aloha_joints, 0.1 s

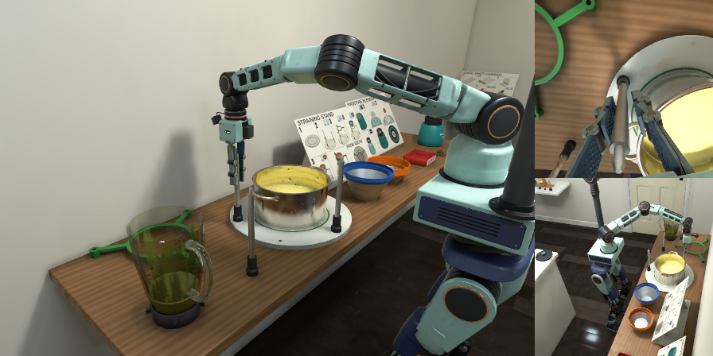R joints -50 69 -63 67 59 75 154, 617 228 150, 0 1 -100, 31 -95 -1, 27. Torso joints 428. Base. Camera -152 932 564, 63 -68 -37, -74 -67 0
[-0.873, 1.202, -1.093, 1.169, 1.036, 1.314, 2.692, 0.20, 0.428, 0.000, 0.000, 0.000]

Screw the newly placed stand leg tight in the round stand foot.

[-0.863, 1.206, -1.086, 1.152, 1.031, 1.327, 2.682, 0.23, 0.428, 0.000, 0.000, 0.000]
